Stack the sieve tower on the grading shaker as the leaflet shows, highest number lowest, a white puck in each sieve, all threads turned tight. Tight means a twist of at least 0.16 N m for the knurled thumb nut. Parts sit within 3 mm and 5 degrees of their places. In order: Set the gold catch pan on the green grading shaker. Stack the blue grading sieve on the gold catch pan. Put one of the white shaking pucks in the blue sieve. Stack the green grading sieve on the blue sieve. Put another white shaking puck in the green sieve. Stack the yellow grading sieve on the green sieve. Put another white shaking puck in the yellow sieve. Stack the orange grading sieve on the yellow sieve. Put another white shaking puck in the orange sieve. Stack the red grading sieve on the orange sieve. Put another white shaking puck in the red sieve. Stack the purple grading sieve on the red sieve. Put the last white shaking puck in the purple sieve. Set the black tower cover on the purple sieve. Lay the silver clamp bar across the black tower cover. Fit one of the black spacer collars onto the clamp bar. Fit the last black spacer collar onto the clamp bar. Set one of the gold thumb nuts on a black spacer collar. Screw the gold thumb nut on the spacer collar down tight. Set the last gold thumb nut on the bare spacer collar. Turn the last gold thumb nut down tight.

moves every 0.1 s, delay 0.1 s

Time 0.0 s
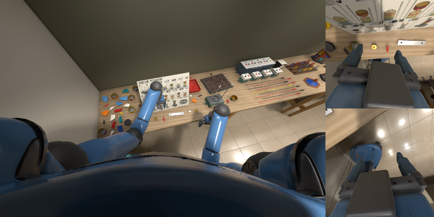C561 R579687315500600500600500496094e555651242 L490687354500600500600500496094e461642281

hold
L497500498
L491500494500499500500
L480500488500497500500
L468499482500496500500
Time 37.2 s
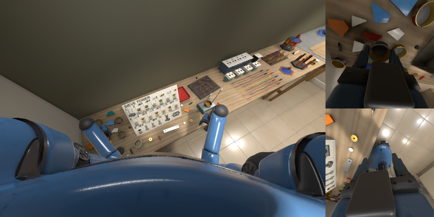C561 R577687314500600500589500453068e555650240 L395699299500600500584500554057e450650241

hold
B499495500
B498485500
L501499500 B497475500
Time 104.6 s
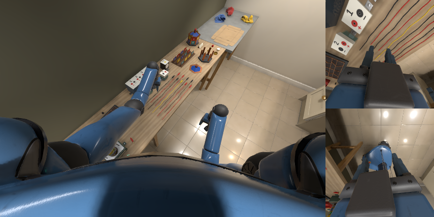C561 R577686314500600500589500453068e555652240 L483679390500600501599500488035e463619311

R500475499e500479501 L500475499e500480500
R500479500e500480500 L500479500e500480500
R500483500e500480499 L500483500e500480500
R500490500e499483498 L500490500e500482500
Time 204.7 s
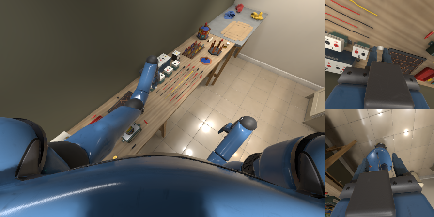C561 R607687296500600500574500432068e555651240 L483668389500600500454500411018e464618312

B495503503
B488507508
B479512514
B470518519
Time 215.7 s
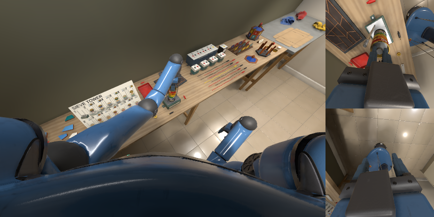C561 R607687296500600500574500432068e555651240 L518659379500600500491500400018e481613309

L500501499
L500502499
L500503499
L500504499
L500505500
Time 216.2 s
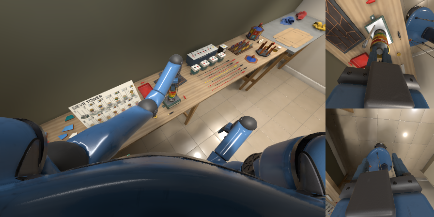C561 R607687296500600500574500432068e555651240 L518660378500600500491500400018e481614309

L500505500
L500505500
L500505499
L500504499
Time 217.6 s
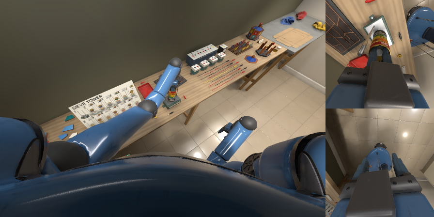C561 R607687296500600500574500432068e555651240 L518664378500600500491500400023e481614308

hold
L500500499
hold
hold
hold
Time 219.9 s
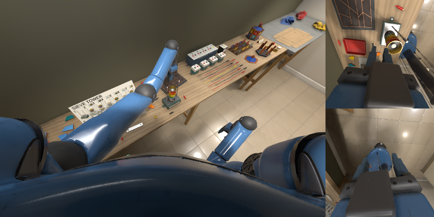C561 R607687296500600500574500432068e555651240 L510648394500600500564500423032e478595322

L471517500501459500535
L469525484501467500500
L468528471500475500500
L468530461500482500500
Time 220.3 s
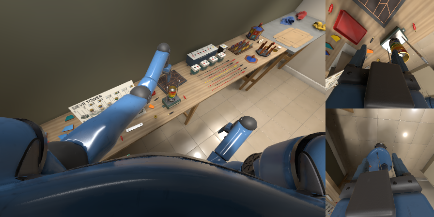C561 R607687296500600500574500432068e555650240 L499655393500600500593500464074e472606318

L468531455500487500500
L468530451499491500500
L468529450499493501500
L468527449500493501500
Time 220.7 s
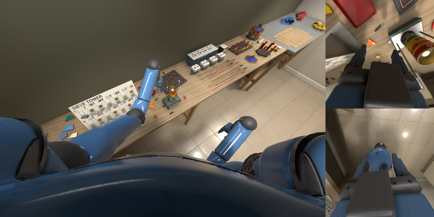C561 R607687296500600500574500432068e555651240 L485668375500600500599500486074e463629300

L467525449500492500500
L465522450499490500500
L463519451499488500500
L460515452499487500500
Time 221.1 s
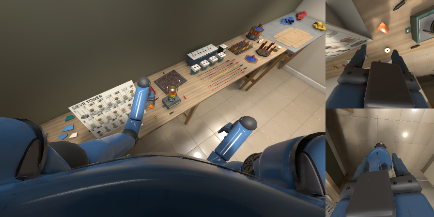C561 R607687296500600500574500432068e555651240 L468680350500600501600500502074e452646272

L456512454499485501500
L453509457500483501500
L450506459500483500500
L448504462499484500500
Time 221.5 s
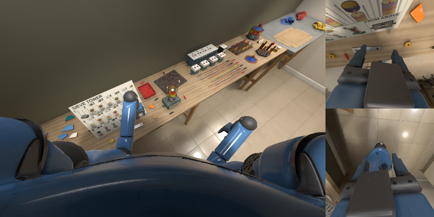C561 R607687296500600500574500432068e555651240 L448685330500600501597500526074e446650251

L446502465499485501500
L443501468500486501500
L442501470500488501500
L442501471499489501500
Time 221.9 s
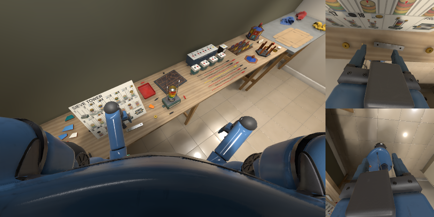C561 R607687296500600500574500432068e555651240 L424686314501600501588499547074e448650240

L441501471499490501500
L441501470500490501500
L442501469500489501500
L442502467499489501500
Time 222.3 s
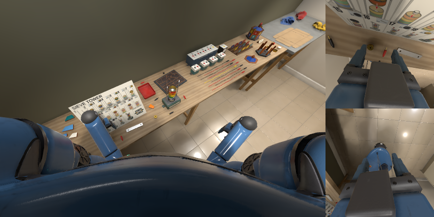C561 R607687296500600500574500432068e555651240 L399686300501600501580499560074e448650242

L442502466499488501500
L444502463499487501500
L446503461499486501500
L448504459500485501500
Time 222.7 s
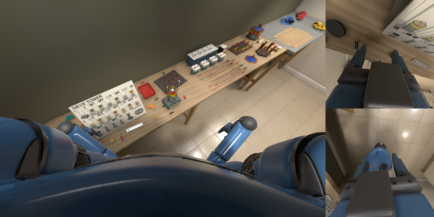C561 R607687296500600500574500432068e555651240 L376687284501600500566499575074e441650247

L449504457500484501500
L450503455499483501500
L451503454499483501500
L451504454499483500500
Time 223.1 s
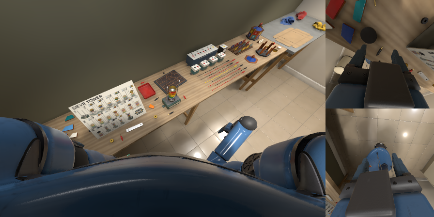C561 R607687296500600500574500432068e555651240 L354689265500600501546499589074e428649248

L451504454499483500500
L451503454499483501500
L450502454500483501500
L454501458500485501500
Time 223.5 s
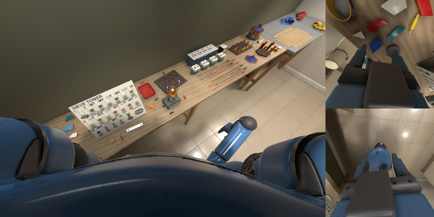C561 R607687296500600500574500432068e555651240 L337691247500600500524500597074e415645245

L459501464499487501500
L469500473499490500500
L480499484500494500500
L489499492500497501500
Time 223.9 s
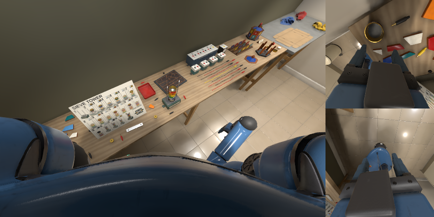C561 R607686296500600500574500432068e555651240 L319692231501600500503500600074e398636239

L495499496
hold
hold
hold
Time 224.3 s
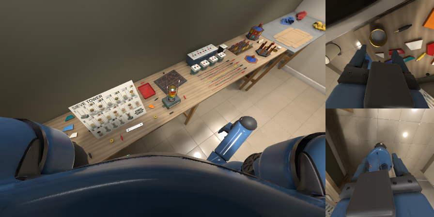C561 R607687296500600500574500432068e555651240 L317692229500600500501500600074e397635238

hold
L497502499
L495505497499499500500
L493507495499498500500
L493508495500498500500
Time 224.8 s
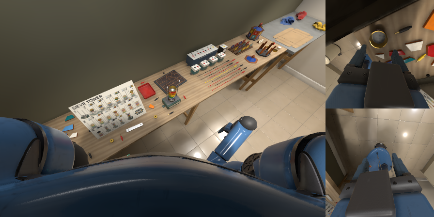C561 R607687296500600500574500432068e555651240 L316693229500600500501500600074e396635238

L495507497500498500500
L497506499
L499504500
L500502500
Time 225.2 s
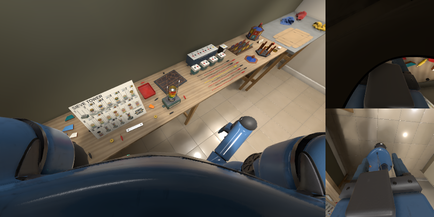C561 R607686296500600500574500432068e555651240 L314696227500600500498500600074e393633238

hold
L501501500
hold
L500500500
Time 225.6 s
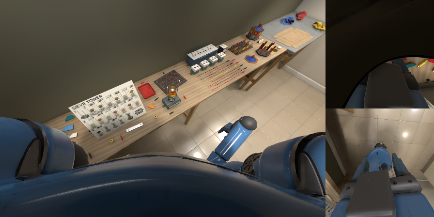C561 R607687296500600500574500432068e555651240 L314697227500600499498501600074e393633238

L500500500
L501506500
L502512499
L501516499
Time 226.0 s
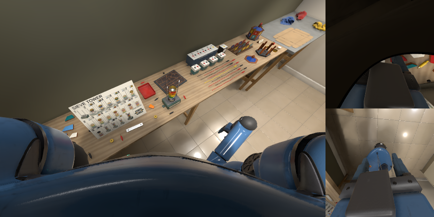C561 R607687296500600500574500432068e555651240 L314699227500600499498501600074e393633238

L500518500
L500514500
L500508500500500500460
L500503500500500500460
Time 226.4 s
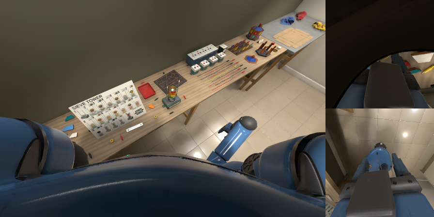C561 R607686296500600500574500432068e555651240 L314706227500600499498501600074e392632237

L500500500500500500460
L500499500500500500460
L500499500500500500460
L500500500500500500490
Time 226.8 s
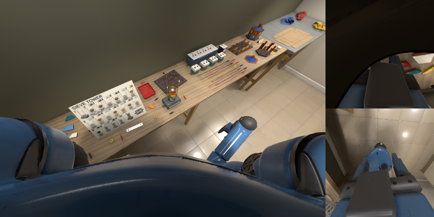C561 R607687296500600500574500432068e555651240 L314706227500600499498501600058e392632237

L500500500500500500490
L500499500500500500490
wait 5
L500493500
L502485501501500500500
L510479508501502500500
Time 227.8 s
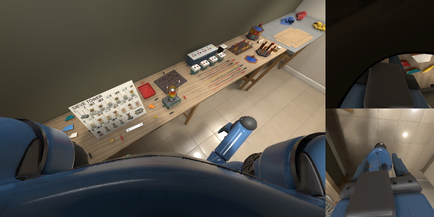C561 R607686296500600500574500432068e555651240 L314704227500600500498500600058e393632237

L521476518500505500500
L533478529500508500500
L543482537500511500500
L548486541500512500500
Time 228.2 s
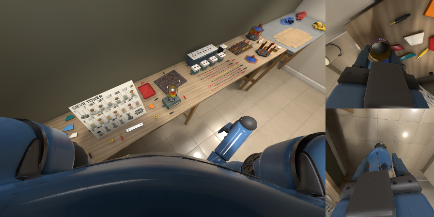C561 R607686296500600500574500432068e555651240 L328693239499600500509500600058e408642243

L548490542500512499500
L548493543500512499500
L548494543500512499500
L549495543501512499500
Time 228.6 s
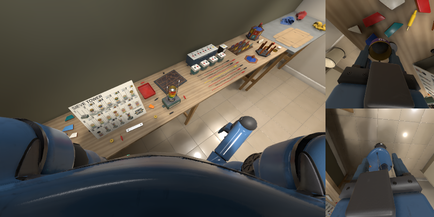C561 R607686296500600500574500432068e555651240 L349689258499600499527501596058e426648247

L549495543501512499500
L548495543500512499500
L548496543500512500500
L549497543501512500500
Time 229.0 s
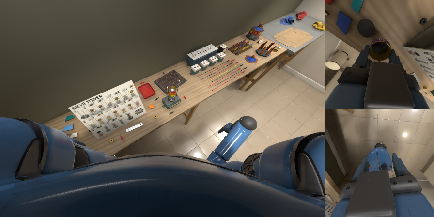C561 R607687296500600500574500432068e555651240 L370687277499600499544501590058e441650247

L550497542501512499500
L550498541501512499500
L551499539501512499500
L553500537500512499500
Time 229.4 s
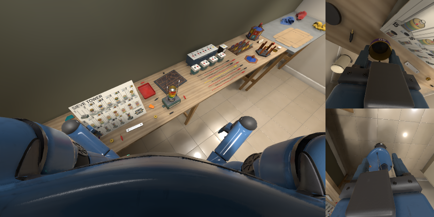C561 R607687296500600500574500432068e555651240 L391686294499600500560501580058e448650243

L555501536500512499500
L556501534501512500500
L557502531501513499500
L558502530500513499500
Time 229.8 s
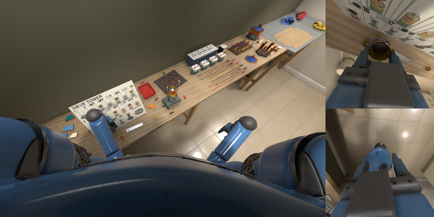C561 R607687296500600500574500432068e555651240 L416687309499600500573501568058e449650240

L558502530500512499500
L558501531501512499500
L557499532501512499500
L555497535500512499500
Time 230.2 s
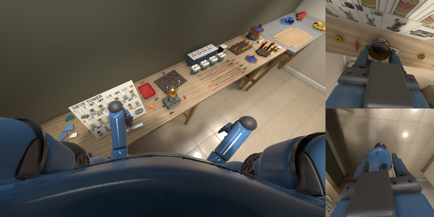C561 R607687296500600500574500432068e555651240 L441687322499600500585501553058e447651246

L552495538500512499500
L549493543500511499500
L545490547500510499500
L540486550500510500500
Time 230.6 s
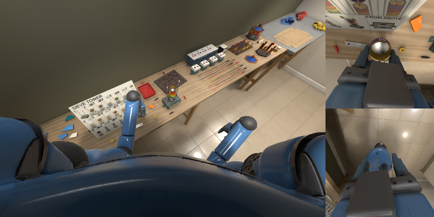C561 R607687296500600500574500432068e555651240 L462684341499600499592501538058e450648265

L535482553501510500500
L531479554501509499500
L529478554501509499500
L530475552501510500500
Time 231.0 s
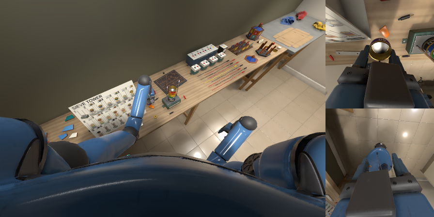C561 R607687296500600500574500432068e555651240 L476676364500600500597500525058e458638289

L531472550500511500500
L534468545500513500500
L538466536501515500500
L546465519501518499500
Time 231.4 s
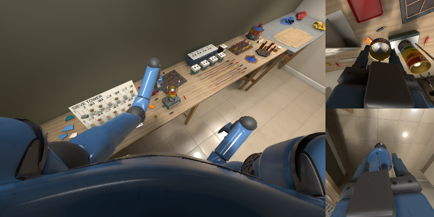C561 R607687296500600500574500432068e555650240 L491662383499600500600501505058e467620308

L550466502500521499500
L550472488500521500500
L545481480501519500500
L533495480500514500500
